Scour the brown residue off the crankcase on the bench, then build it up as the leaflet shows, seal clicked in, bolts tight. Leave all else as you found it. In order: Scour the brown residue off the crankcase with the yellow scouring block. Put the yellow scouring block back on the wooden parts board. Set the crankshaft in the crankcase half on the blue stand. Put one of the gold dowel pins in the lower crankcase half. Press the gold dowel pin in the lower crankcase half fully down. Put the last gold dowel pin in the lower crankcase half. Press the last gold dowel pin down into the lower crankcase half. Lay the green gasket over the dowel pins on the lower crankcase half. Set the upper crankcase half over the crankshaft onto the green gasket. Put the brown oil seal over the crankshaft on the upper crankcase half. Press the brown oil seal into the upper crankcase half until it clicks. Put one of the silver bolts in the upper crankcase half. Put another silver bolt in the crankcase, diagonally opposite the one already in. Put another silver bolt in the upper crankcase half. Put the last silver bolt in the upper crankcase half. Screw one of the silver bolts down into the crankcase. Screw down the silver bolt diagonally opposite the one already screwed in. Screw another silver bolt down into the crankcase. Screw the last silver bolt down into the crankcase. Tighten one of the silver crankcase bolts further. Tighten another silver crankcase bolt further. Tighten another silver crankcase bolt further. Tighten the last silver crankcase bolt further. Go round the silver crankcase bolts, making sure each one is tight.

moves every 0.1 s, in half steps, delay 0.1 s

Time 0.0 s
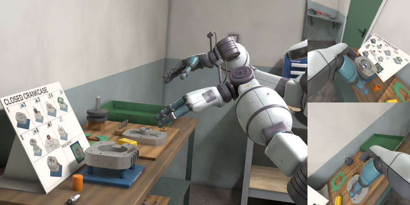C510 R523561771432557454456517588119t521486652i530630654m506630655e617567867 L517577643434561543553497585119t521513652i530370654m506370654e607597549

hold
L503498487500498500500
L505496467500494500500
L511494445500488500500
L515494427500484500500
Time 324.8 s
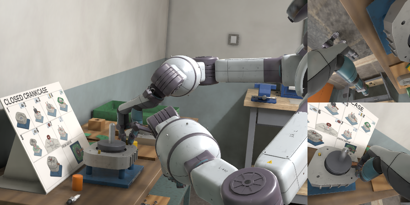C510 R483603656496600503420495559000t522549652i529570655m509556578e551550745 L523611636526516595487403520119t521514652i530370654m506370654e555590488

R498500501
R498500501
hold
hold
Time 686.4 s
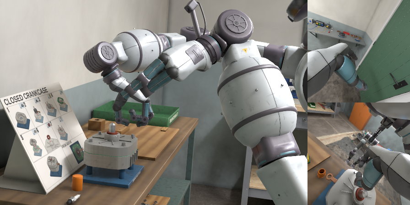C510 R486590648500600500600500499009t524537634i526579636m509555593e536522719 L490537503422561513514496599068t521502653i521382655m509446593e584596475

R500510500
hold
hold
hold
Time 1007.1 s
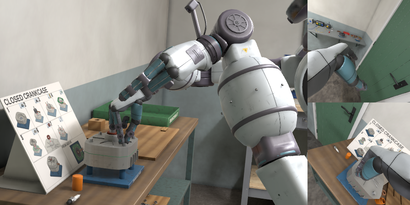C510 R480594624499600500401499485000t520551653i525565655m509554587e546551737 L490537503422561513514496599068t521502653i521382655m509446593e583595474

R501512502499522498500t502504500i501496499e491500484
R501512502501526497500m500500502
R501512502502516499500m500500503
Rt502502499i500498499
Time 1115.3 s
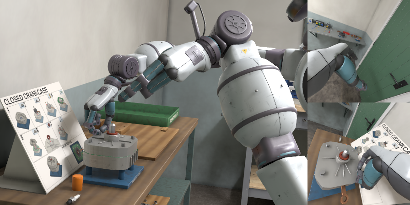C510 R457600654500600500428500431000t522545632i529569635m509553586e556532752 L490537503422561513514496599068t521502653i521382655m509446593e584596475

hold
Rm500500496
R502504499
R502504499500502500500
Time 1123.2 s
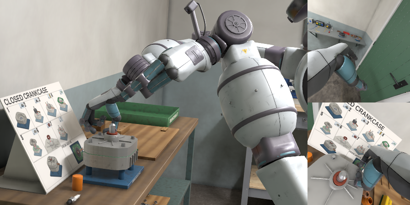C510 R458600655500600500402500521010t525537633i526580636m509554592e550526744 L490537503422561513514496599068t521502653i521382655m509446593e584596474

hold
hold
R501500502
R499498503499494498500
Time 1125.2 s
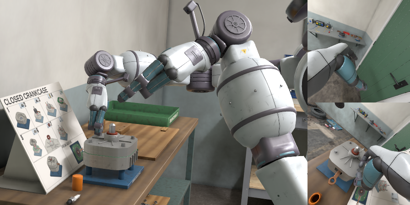C510 R457600653500600499499499400010t525537633i526580636m509554593e548556738 L489538503422561513514496599068t521502653i521382655m509446593e584596474

hold
R501500502500502500500
hold
hold
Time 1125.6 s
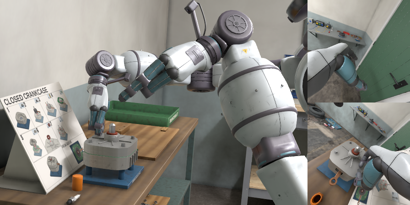C510 R458600654500600500496500400010t525537633i526580636m509554593e548556738 L490537503422561513514496599068t521502653i521382655m509446593e584596475

R500502500t499503500i500497500
R500504500t499505500i500495500
R500504500500502500500t500504500
Rt500503500i500495500
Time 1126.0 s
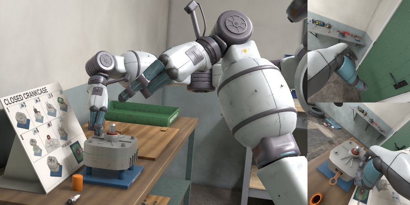C510 R458600654500600500496500400005t524540633i526576636m509554593e548556738 L490537503422561513514496599068t521502653i521382655m509446593e584596475

R498500501500502500500t500502500i500495500
R498500501500506500500t500503500i501495500
R498500501500524500500t500503500i501495500
R501500502500538500500t500504500i500499500
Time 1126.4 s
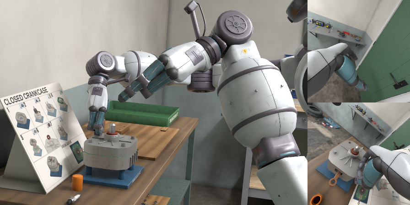C510 R457600653500600500492500400000t524543634i527571636m509554593e548557739 L490537503422561513514496599068t521502653i521382655m509446593e584596474

R501500502500530500500t500504500
R501500502500514500500t501506496i501493496m500500498
Rt502512493i503485492m500499496
Rt503517490i504480489
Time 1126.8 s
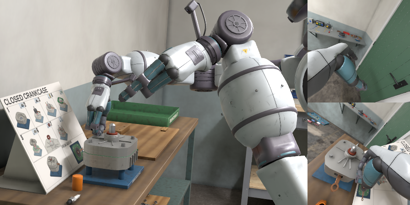C510 R457600654501600500475500403000t524545633i527571636m509555592e551556743 L490537503422561513514496599068t521502653i521382655m509446593e584596475

Rm500500496
Rm500500496
R501500502500512500500i504481488m500500496
R501500502500532500500m500500496
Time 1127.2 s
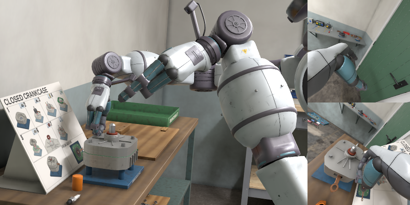C510 R457600654501600500475500403000t524545633i527570637m509554587e551556743 L490537503422561513514496599068t521502653i521382655m509446593e584596475

R503500501500536500500
R503500501500522500500m500500496
hold
Rm500500496
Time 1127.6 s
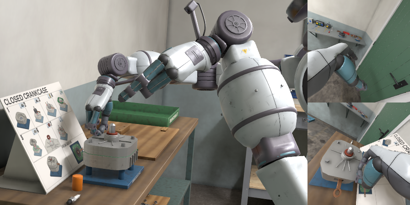C510 R457600654501600500457500410000t524545633i527570637m509554582e554556747 L490537503422561513514496599068t521502653i521382655m509446593e584596475

hold
R502500499501502502500
R501500502501522502500m500502499
R501500502500538500500e514482522
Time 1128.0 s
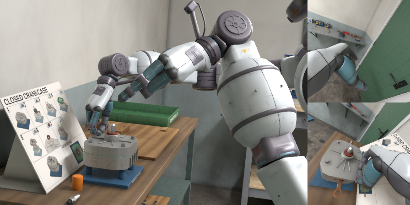C510 R457600654500600500455500410000t524545633i527570637m509554579e554556747 L490537503422561513514496599068t521502653i521382655m509446593e584596475

R501500502500532500500
hold
hold
hold
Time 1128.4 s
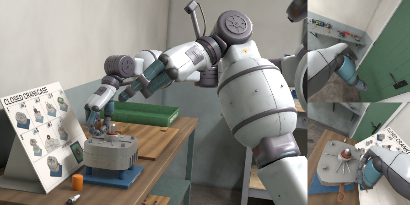C510 R457600654500600500440500420000t524545633i527570637m509556579e556553750 L490537503422561513514496599068t521502653i521382655m509446593e584596475

R503500501500522500500
R501500502500540500500
R501500502500532500500
R500500500500514500500
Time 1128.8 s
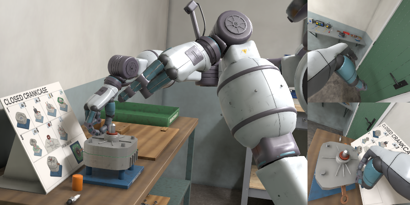C510 R457600654500600500428500431000t523545633i527570637m509556579e557552751 L490537503422561513514496599068t521502653i521382655m509446593e584596475

hold
hold
hold
R500500500502522499500
R501500502502540499500
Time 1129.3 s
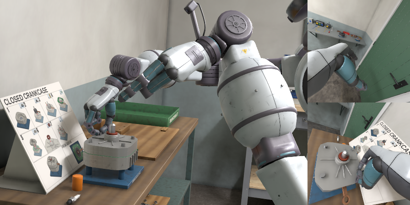C510 R458600654500600500426500433000t523545633i527570637m509556579e557552752 L490537503422561513514496599068t521502653i521382655m509446593e584596475

R500500500500532500500e499486503
R500500500
R500500500501502502500
hold
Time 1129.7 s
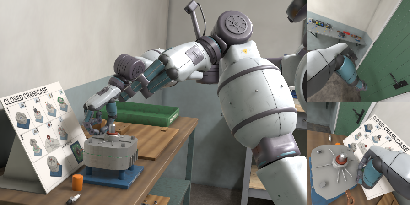C510 R458600655500600499415500448000t522545633i527570637m509556579e557550752 L490537503422561513514496599068t521502653i521382655m509446593e584596474

hold
hold
R502500499499522498500
R502500499499540498500
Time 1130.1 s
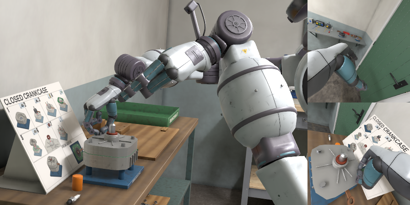C510 R458600655500600500415500448000t522545633i527570637m509556579e557550752 L490537503422561513514496599068t521502653i521382655m509446593e584596474

R502500499502534499500
hold
hold
R500500500500500500500
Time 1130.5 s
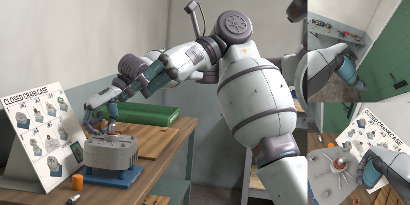C510 R458600655500600500406500466000t521545633i527570637m509556579e557550752 L490537503422561513514496599068t521502653i521382655m509446593e584596474

hold
R500500500500512500500
R502500499502532499500
R502500499502536499500
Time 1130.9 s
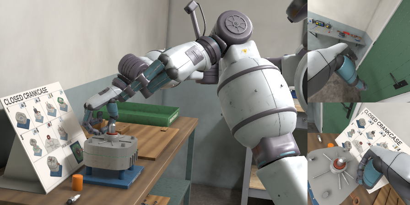C510 R458600655500600500405500468000t522545633i527570636m509556579e557550752 L490537503422561513514496599068t521502653i521382655m509446593e584596474

R502500499500522500500
Rt507517491
hold
R500500500502500499500
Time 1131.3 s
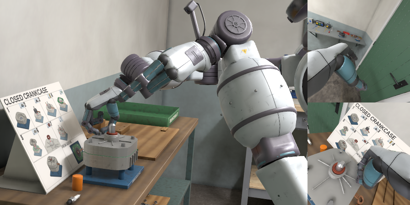C510 R458600655500600499401500484000t521545633i527568636m509556579e556551750 L490537503422561513514496599068t521502653i521382655m509446593e584596474

hold
R501502497500504500500
R501502497500522500500e490492490
R502502499500538500500
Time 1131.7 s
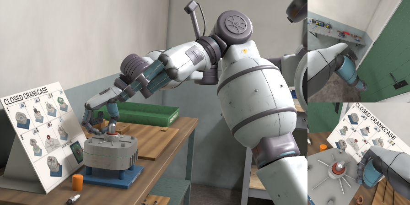C510 R458600655500600500401500485000t522545633i527568636m509556579e555550750 L490537503422561513514496599068t521502653i521382655m509446593e584596474

R501502497502532499500
hold
hold
hold
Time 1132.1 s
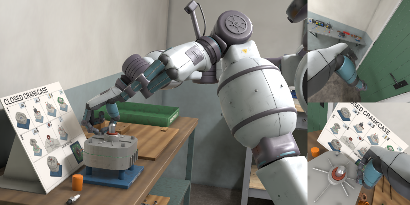C510 R458600655500600500400500504000t522545633i527568636m509556579e553549748 L490537503422561513514496599068t521502653i521382655m509446593e584596474

R500500500
hold
hold
hold
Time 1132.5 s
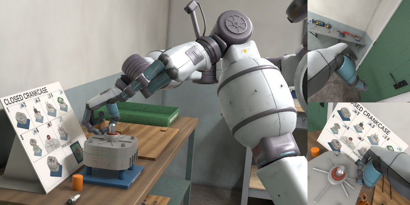C510 R458600655500600500400500503000t522545633i527568636m509556579e553549748 L490537503422561513514496599068t521502653i521382655m509446593e584596474

R500500500
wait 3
Rt505513494i502488493
Rt502504498i501496498
Rt500499500i500501500
hold
Rt500499500i500501500
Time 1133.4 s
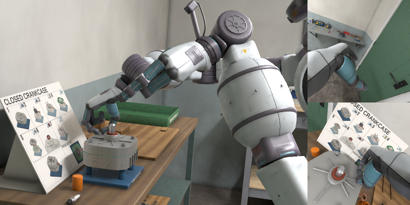C510 R458600655500600500400500503000t522545633i527569636m509556579e553549748 L490537503422561513514496599068t521502653i521382655m509446593e584596474

Rt500499500i500501500
Rt500496500i499503500
Rt502492500i499509499m500499505
Rt502491500i499510499m500500507
Rt502496500i499507500m500500507
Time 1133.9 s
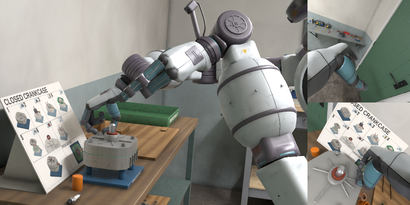C510 R458600655500600500400500504007t522538633i526575635m509555581e553549748 L490537503422561513514496599068t521502653i521382655m509446593e584596474

Rt501500500i500502500m500500507
Rm499499506
Rm499499506
R499500498
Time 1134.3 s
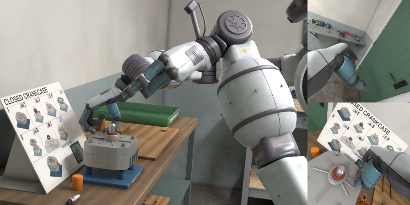C510 R458600655500600500400500504010t524537633i526580635m509555590e553549748 L490537503422561513514496599068t521502653i521382655m509446593e584596474

Rm500500502
R501500497
hold
hold
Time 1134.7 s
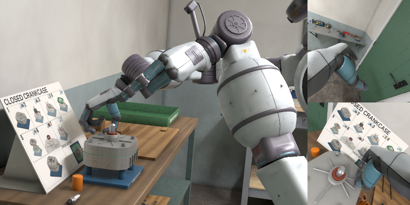C510 R458600655500600500400500504010t524537633i526580635m508554593e553549747 L490537503422561513514496599068t521502653i521382655m509446593e584596474

hold
R499500498
R499498498500494500500
R497498499500466500500e512490518
R497500499498434501500e521480530
R498500501498418501500
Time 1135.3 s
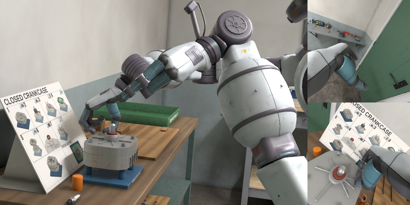C510 R458600654500600501400501495010t524537633i526580635m508555593e554549748 L490538503422561513514496599068t521502653i521382655m509446593e584596474

R498500501498418501500
R497498499497422499500
R498500497497424499500
R498500497497424499500e489518483
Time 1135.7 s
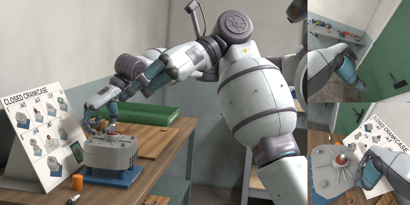C510 R458600655500600501418501443010t524537633i526580635m508555593e557548752 L490537503422561513514496599068t521502653i521382655m509446593e584596474

R498502497497424499500
R498498497497422499500
R500500496500414500500e463564434
R500500496500410500500e454576413
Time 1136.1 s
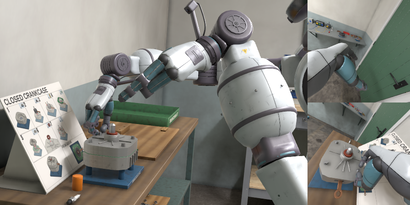C510 R457600654500600500459500409010t524537633i526580635m508555593e554552748 L490537503422561513514496599068t521502653i521382655m509446593e584596474

R500506496499440498500
R499504498499480498500
R500498500501504497500
hold
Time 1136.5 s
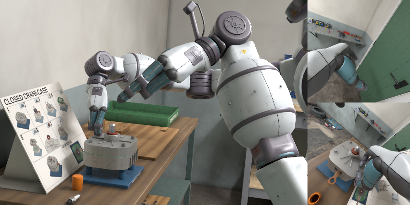C510 R457600653499600499498499400010t524537633i526580635m508555593e548562737 L489538503422561513514496599068t521502653i521382655m509446593e584596474

R502500499
hold
hold
hold
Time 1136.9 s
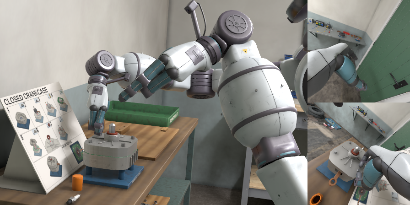C510 R458600653500600499496500400010t524537633i526580635m508555593e548562737 L490537503422561513514496599068t521502653i521382655m509446593e584596474

R501502502501500502500i500499500
Rt500504500i500496500
R501502502i500495500
R500502500500502500500t500504500i500495500
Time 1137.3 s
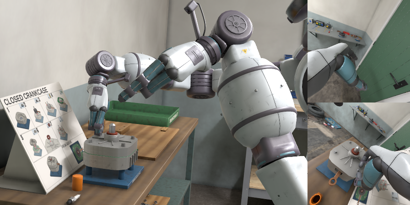C510 R458600654500600500496500400009t524537633i526578635m508555593e548562737 L490537503422561513514496599068t521502653i521382655m509446593e584596474

Rt500503500i500495500
R500500500500506500500t500503500i500495500
R501498502500522500500t500503500i501495500
R501498502500538500500t500504500i500498500
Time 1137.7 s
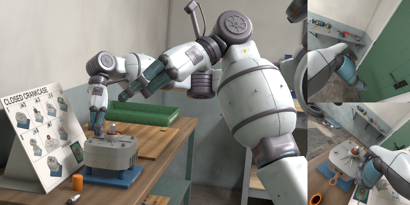C510 R457600653500600500494500400001t524542634i527572636m508555593e549562737 L490537503422561513514496599068t521502653i521382655m509446593e584596474

R501498502500532500500t501502498i501497498
Rt502508495i502491495m500500497
Rt502514492i503485491m500499496
Rt502515492i503485491
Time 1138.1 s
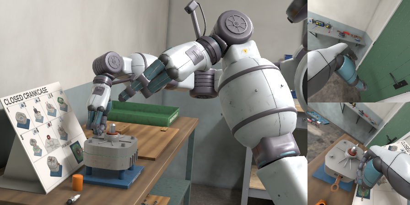C510 R458600654500600500476500403000t524544632i528570635m508555592e551563741 L490537503422561513514496599068t521502653i521382655m509446593e584596474

Rt502516492i503484491m500500496
R499502503500512500500m500500496
R499502503500532500500m500500496
R499502503500536500500m500500496
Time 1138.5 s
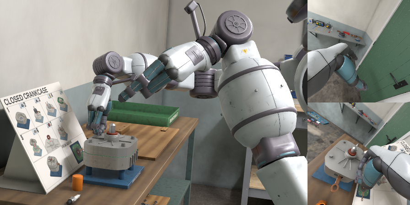C510 R458600654500600500473500404000t524545633i527569635m508554587e552563742 L490537503422561513514496599068t521502653i521382655m509446593e584596474

R499504503498522501500
Ri503484490m500500496
hold
Rm500501497
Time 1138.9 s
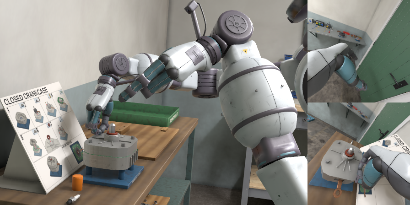C510 R458600654499600500458500409000t523545633i528569635m508554583e554563745 L490537503422561513514496599068t521502653i521382655m509446593e584596474

R498504501502504499500
R499504503502522499500
R499504503500538500500
R499504503500530500500m500501499e512492518
